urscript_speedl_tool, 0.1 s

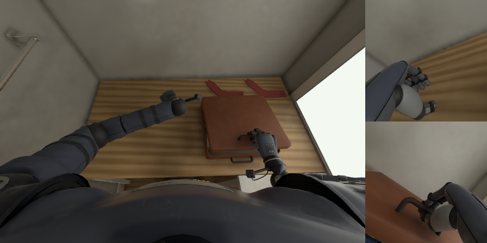R 317 596 228, -3 79 62, -3 -62 79, 0, tips 16 46 122, 24 54 125, 5 49 123, -10 43 56, -22 42 51. L -56 621 428, -5 98 18, 40 19 -90, 31, tips 14 -24 124, 21 -70 125, 4 -70 125, -12 -70 121, -28 -72 110. Base. Head 0 63. Camera 1587, 0 89 45, 100 0 0

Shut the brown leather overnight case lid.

speedl(in_tool([-0.001, -0.013, 0.017, 0.00, 0.00, 0.00]), a=5) # right
rq_move(254) # right
set_thumb([0.000, 0.000, 0.000]) # right
set_index([0.000, 0.000, 0.000]) # right
set_middle([0.000, 0.000, 0.000]) # right
set_ring([0.000, 0.000, 0.000]) # right
set_little([0.000, 0.000, 0.000]) # right
speedl(in_tool([0.000, 0.000, 0.000, 0.00, 0.00, 0.00]), a=5) # left
rq_move(173) # left
set_thumb([0.000, 0.000, 0.000]) # left
set_index([0.000, 0.000, 0.000]) # left
set_middle([0.000, 0.000, 0.000]) # left
set_ring([0.000, 0.000, 0.000]) # left
set_little([0.000, 0.000, 0.000]) # left
set_base([0.000, 0.000, 0.00])
set_head([0.00, 0.00])
